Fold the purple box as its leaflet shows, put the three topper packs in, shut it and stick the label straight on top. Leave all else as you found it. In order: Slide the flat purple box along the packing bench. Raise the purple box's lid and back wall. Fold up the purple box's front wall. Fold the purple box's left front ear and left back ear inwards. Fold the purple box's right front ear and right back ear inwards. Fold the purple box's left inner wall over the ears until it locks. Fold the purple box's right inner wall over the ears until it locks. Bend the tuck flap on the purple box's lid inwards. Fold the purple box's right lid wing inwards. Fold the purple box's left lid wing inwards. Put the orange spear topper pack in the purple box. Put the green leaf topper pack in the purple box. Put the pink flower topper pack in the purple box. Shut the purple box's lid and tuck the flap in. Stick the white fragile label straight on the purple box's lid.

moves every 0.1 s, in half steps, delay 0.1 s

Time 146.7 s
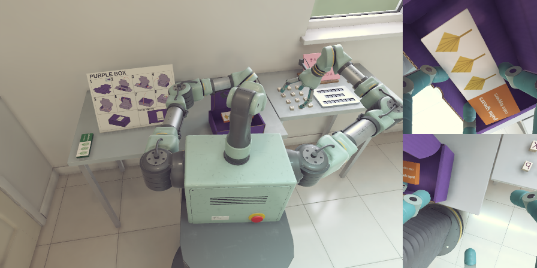C546 R605676481470593523594533489110t500437646i555532647m445532647e652642407 L542705477498599511480488597064t500547646i532481646m469481645e477652447

hold
Li499509499
hold
hold
L495498496
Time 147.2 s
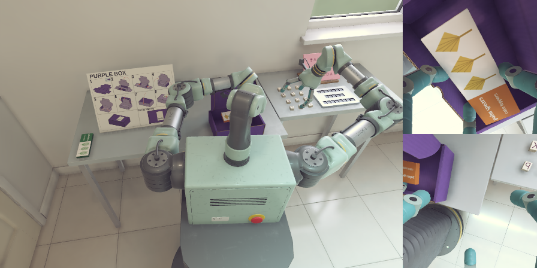C546 R605676482470593523594533489110t500437646i555532647m445532647e652642407 L542705477498599512480488597065t500547646i532481646m469481645e477652447

hold
hold
hold
hold
L498524504
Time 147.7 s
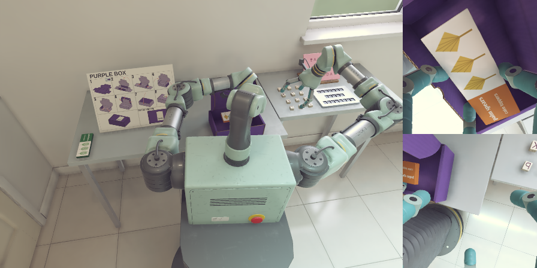C546 R605676482470593523594533489110t500437646i555532647m445532647e652642407 L542705477498599512480488597065t500547646i532481646m469481645e476652447

L497550509
L496574512498500501500
L494576513
L495568510497500499500
